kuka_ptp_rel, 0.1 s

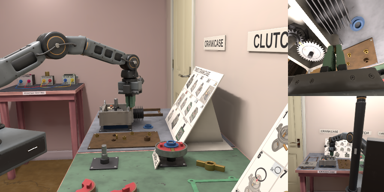R joints -58 55 54 0 71 -36, 383 514 104, 1 0 -100, 100 8 1, 6. Torso joints 507. Base. Camera 886 -582 354, -36 91 -17, 93 37 -2

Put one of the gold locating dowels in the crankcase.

PTP_REL {A1 0.00, A2 0.26, A3 0.09, A4 0.00, A5 -0.35, A6 0.00}
GRIP(0.2)
